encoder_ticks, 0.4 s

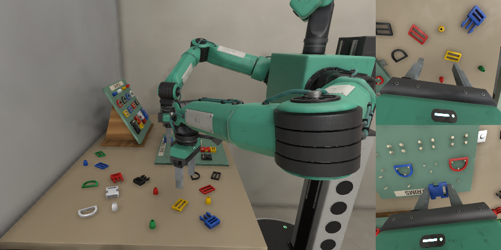R joints 107 20 -120 98 -77 65 66, 575 -64 74, 0 -1 -100, -7 100 -1, 43. L joints 93 54 -103 119 86 -80 -141, 497 242 71, 0 -1 -100, 43 90 -1, 71. Torso joints 578. Base. Camera 493 850 453, 0 -95 -33, -100 -1 2
3264,2279,680,3161,1175,2786,2804,43,3104,2667,880,3402,3030,1141,448,71,578,0,0,2048

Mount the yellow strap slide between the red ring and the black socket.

3323,2397,616,3321,1158,2700,3220,33,3089,2706,852,3358,3010,1168,325,71,576,0,0,2048
